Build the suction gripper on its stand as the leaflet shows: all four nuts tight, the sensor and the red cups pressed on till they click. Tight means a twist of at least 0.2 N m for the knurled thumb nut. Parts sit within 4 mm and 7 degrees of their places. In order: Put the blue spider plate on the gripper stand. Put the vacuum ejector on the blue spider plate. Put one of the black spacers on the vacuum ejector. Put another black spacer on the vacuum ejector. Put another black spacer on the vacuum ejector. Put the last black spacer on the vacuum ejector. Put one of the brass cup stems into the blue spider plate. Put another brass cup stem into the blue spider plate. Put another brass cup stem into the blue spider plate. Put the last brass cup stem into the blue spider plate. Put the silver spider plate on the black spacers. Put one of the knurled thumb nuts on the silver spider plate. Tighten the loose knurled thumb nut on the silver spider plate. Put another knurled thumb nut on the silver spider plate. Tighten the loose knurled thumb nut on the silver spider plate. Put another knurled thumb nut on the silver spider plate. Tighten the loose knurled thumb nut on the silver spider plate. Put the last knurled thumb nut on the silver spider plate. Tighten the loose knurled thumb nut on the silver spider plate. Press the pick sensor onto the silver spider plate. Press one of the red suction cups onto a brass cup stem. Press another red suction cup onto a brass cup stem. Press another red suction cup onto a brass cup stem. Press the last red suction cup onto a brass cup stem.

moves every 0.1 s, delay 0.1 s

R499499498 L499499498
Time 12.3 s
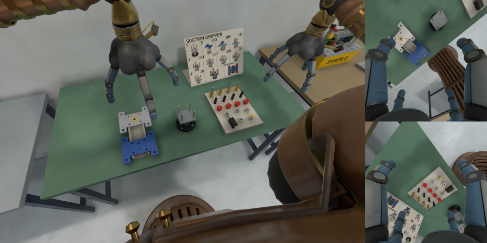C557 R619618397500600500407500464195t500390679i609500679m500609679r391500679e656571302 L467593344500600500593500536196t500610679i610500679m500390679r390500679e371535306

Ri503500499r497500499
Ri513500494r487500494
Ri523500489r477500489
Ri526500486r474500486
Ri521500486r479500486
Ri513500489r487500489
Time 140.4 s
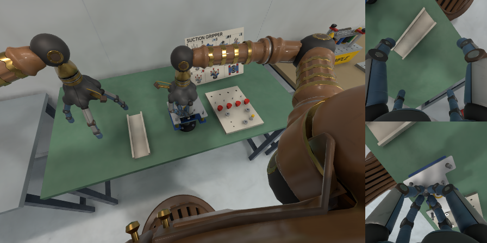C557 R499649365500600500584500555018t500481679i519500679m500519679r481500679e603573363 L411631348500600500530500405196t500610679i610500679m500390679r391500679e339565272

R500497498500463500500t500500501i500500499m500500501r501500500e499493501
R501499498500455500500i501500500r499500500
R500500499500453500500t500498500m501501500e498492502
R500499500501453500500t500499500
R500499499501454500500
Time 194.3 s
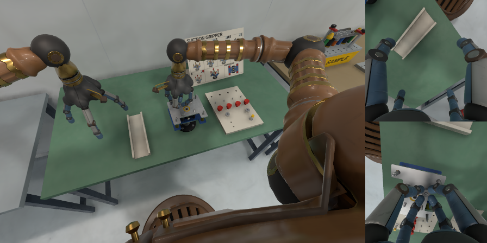C557 R495651379500600500528500596022t500479679i520500679m500521679r480501679e598575366 L411632348500600500530500405196t500610679i610500679m500390679r391500679e339565272

R500495499500468500500t500497500i503500500m501503500r496500501e497493502
R500498499501456500500t500500501m501501501e497492502
R500499499501454500500
R500499499500454500500e498496501
R500500499500454500500
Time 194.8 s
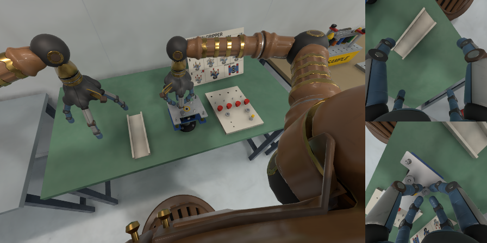C557 R495649379500600501472499596031t500475679i526500678m500525678r475500678e598571366 L411632347500600500530500405196t500610679i610500679m500390679r391500679e339565272

R500500499500458500500
R501501498500476499500e496499502
R501502499500493499500
R500505499500499500500
R500506499
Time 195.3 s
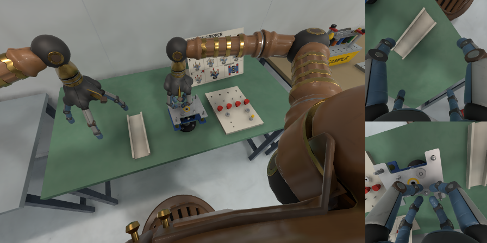C557 R495650379500600500424500565030t500475679i526500678m500525679r475500678e598570366 L411632347500600500530500405196t500610679i610500679m500390679r391500679e339565272

R501506499
R500504499
R500503499
Rt500504500i497500500m500497500r502500500
Rt500505500i496500500m500496500r504500500
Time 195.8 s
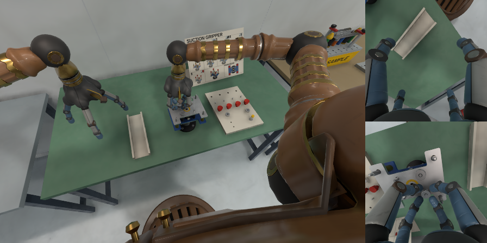C557 R495653379500600500424500565030t500475679i526500678m500525679r475500678e598572366 L411632347500600500530500405196t500610679i610500679m500390679r391500679e339565272

Rt500505500i496500500m500495500
R500500499i495500500m500495500r504500500
Rt500500499i495500500m500495500r504500500
Rt500507497i493500497m500492496r507500497
Rt500517491i480500488m500479487r520500488
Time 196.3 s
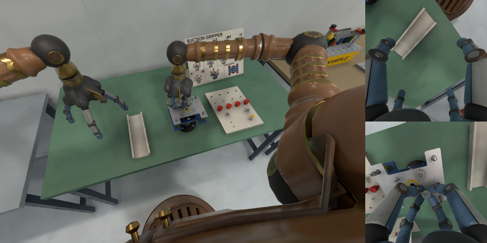C557 R495653379500600500424500565022t500479679i521500679m500520680r479500679e598572366 L411632348500600500530500405196t500610679i610500679m500390679r391500679e339565272

Rt500524485i470501478m500469478r531500478
Rt500522486i472501480m500471480r529500480
Rt500521487i473500482m500472481r527499482
Rt500521487i472500481m500471480r528499481
Rt500522486i471500480m500469479r530499480
hold
R500499499500502500500
R500499499500509500500e499498501
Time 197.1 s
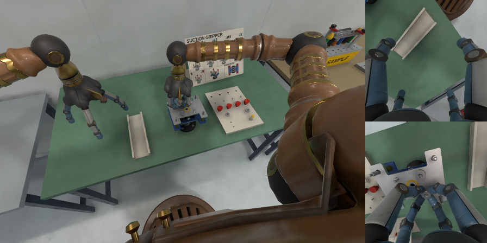C557 R495653379500600500425500566018t500481678i519500678m500519678r481500678e598572366 L411632347500600500530500405196t500610679i610500679m500390679r391500679e339565272

R500499499501515501500
R500499499501517501500
R500499499500517500500
R500499499500516500500t500523486i470501479m498468478
R500499499500514500500
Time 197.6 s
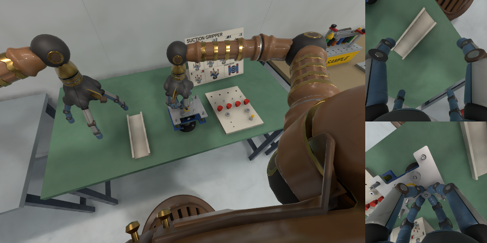C557 R495653379500600500446500584018t500481678i519499678m502519678r481501678e598573366 L411632347500600500530500405196t500610679i610500679m500390679r391500679e339565272

R500499499500510500500
R500499499500507500500i470502479m497468478r530497479
R500499499500506501500
R500499499501505501500i470503480r529496480
R500499499501505500500e499498501
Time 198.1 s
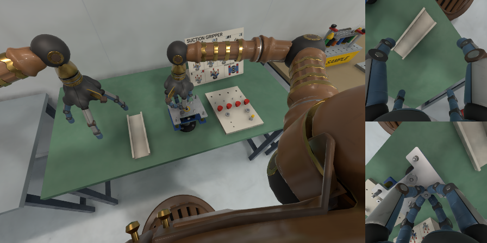C557 R495653379500600500460500592018t500481678i520499678m502519678r482502677e598574365 L411632347500600500530500405196t500610679i610500679m500390679r391500679e339565272

R499499499500506500500
R499499499500509500500
R500499499500512500500t500522486m496469478r529496480
R500499499500512500500
R500499499501512501500
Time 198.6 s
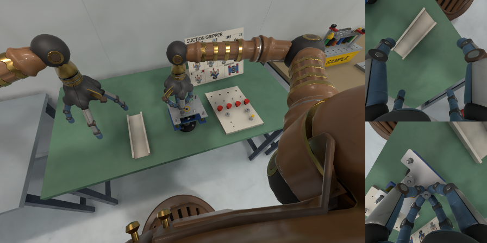C557 R495653379500600500475500597018t500481678i520499678m502519678r481501677e598574366 L411632347500600500530500405196t500610679i610500679m500390679r391500679e339565272

R500499499501512501500t500523486i469504479m495468478r530495480
R500499499500511500500e498500501
R499499499500508500500
R499499499501505500500
R500499499501504500500
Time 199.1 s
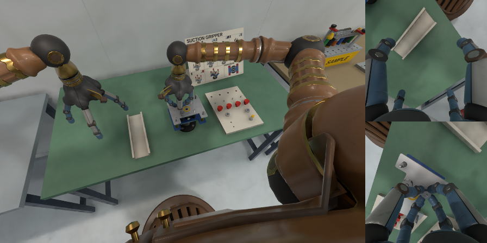C557 R495653379500600500492500600018t500481678i519499678m501519678r481501678e598575365 L411632347500600500530500405196t500610679i610500679m500390679r391500679e339565272

R500499499500503500500
R500499499500504500500
R500499499500504500500i469505479m494468478r530494480
R500499499501503500500
R500499499501504500500
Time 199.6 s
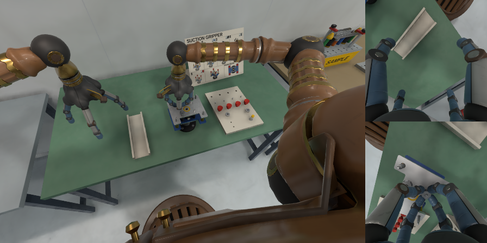C557 R495653378500600500498500600018t500481678i519499678m501519678r481501678e598575365 L411632347500600500530500405196t500610679i610500679m500390679r391500679e339565272

R500499499500504501500
R500499499500503501500
R500499499500504500500
Rt501522486m494468478r529493480
R500499499501502500500
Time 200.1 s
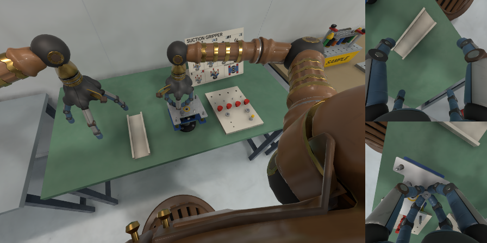C557 R495653378500600500503500600018t500481678i519499678m501519678r481501678e598576365 L411632347500600500530500405196t500610679i610500679m500390679r391500679e339565272

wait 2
Rt501516491i477504487m496476486r522496487
Rt500505498i493501497m498493497r507498497
Rt500499500i501500500m500501500r499500500
Rt500499500r499500500
Rt500498499i501500499m500501499r499499499
Rt500498499i502501499m499502499r498499499
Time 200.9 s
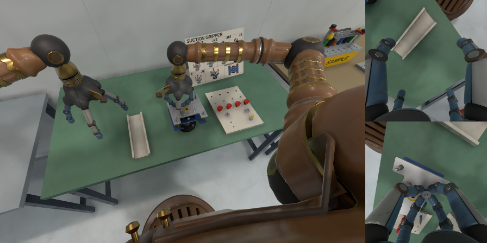C557 R495653379500600500504500600022t500479679i522498679m502521679r479502678e598576365 L411632347500600500530500405196t500610679i610500679m500390679r391500679e339565272

Rt500498499i502501499m499502499r498499499
R500499499t500498500r498500500
Ri501500500m500502500
Rt500499501i501500501m500502501r499500501
Rt500499501r498499501
Ri501501501m499501501
Rt500499500
R500499499500497500500
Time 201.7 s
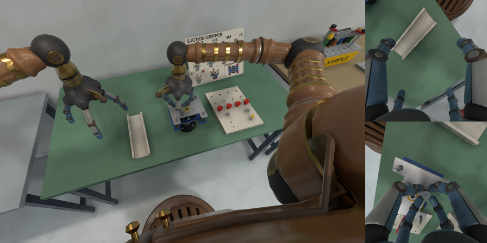C557 R495653379500600500504500600030t500476679i525499678m501525679r476500678e598576365 L411632347500600500530500405196t500610679i610500679m500390679r391500679e339565272

R500499499500486500500t500499500
R500499499500474500500e496495502
R501500499500469500500
R500499499500472500500
R500499499500484500500
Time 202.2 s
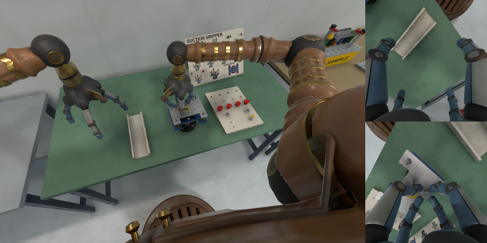C557 R495653379500600500471500596031t500475679i525500679m500525679r475500678e598574365 L411632347500600500530500405196t500610679i610500679m500390679r391500679e339565272

hold
hold
Rt500503500i497500500m500497500r503500500
Rt500504500i496500500m500495500r504500500
Rt500505500i495500500m500495500r504500500
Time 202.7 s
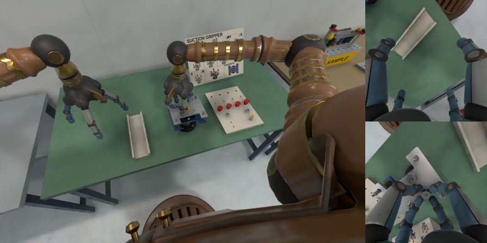C557 R495653379500600500458500591028t500476679i524500679m500524679r476500679e598574366 L411632347500600500530500405196t500610679i610500679m500390679r391500679e339565272

Rt500505500i495500500m500495500r505500500
Rt500501499i499500499m500498499r502500499
Rt500511493i484500490m500483489r517500490
Rt500520487i471500481m500470480r529500481
Rt500524485i466500477m500466476r534500476
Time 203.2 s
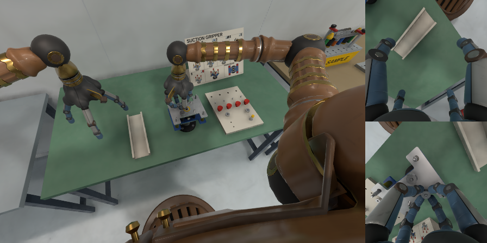C557 R495653379500600500458500591020t500480678i520500678m500520678r480500678e598574366 L411632347500600500530500405196t500610679i610500679m500390679r391500679e339565272

Rt500525484i465500475m499465475r535499475
hold
hold
Rm499465475
hold
hold
R500497499
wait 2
Ri466502475m498465475r535498475
R500497499500502500500
R500497499500508500500e498499501
R500497499500515500500
R500497499501517500500
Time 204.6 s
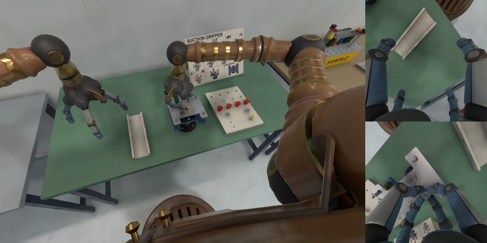C557 R495653378500600500462500593019t500480678i519500677m501519678r480501678e598574365 L411632347500600500530500405196t500610679i610500679m500390679r391500679e339565272

R500497498501516500500m496465475r535495475
R500497498500515500500e499500501
R500497498500513500500i466504476m494465475r535493475
R500497498500512500500
R500497499500511500500i466507476m493465475r535492475
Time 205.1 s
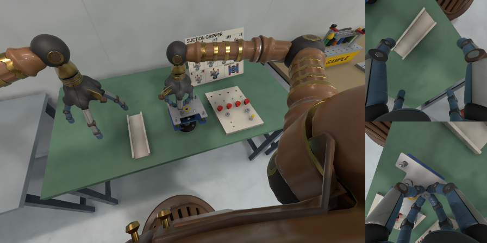C557 R495653378500600500491500600018t500481678i519497677m503519678r481503677e598574365 L411632347500600500530500405196t500610679i610500679m500390679r391500679e339565271

R500497499500509500500
R500497499500508500500i466509475m490465475r534490475
hold
hold
Ri466508476m491466475r534491475
